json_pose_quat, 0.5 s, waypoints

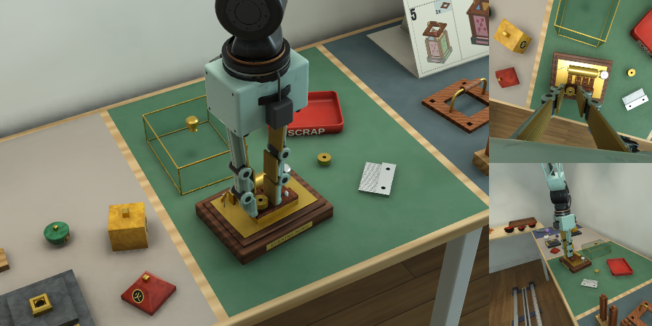R 600 -418 86, 0 0 -100, -98 -17 0, 32. Camera 942 328 862, -30 -69 -66, -91 42 -4
{"arm": {"position": [0.600, -0.418, 0.086], "rotation": [0.002, 0.766, -0.643, 0.001], "gripper": 0.032}}

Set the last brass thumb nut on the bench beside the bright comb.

{"arm": {"rotation": [-0.001, 0.444, -0.896, 0.000]}}
